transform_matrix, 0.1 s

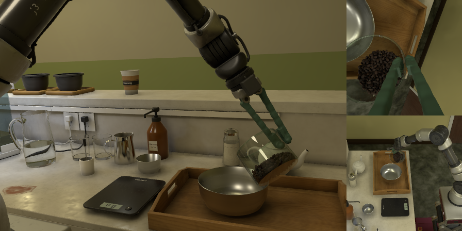R 522 -430 208, 14 -52 -84, 49 -70 52, 3. Camera -224 -470 429, 90 37 -21, 37 -93 -5
matrix: 0.858 0.495 0.135 0.522 0.486 -0.699 -0.525 -0.430 -0.165 0.516 -0.840 0.208; gripper: 0.003

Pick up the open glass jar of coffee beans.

matrix: 0.858 0.495 0.133 0.522 0.485 -0.700 -0.524 -0.430 -0.166 0.514 -0.842 0.209; gripper: 0.000
